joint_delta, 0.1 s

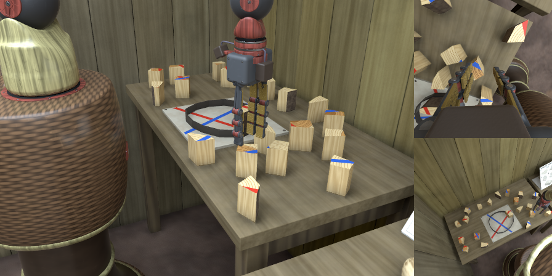R joints 20 10 35 105 1 29 32, 475 -162 130, 1 1 -100, -80 -60 -1, 48. Torso joints 194. Base. Camera 258 -904 497, 15 88 -44, 98 -17 -1

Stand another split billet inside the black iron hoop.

R557510497487484506617500 B500500500
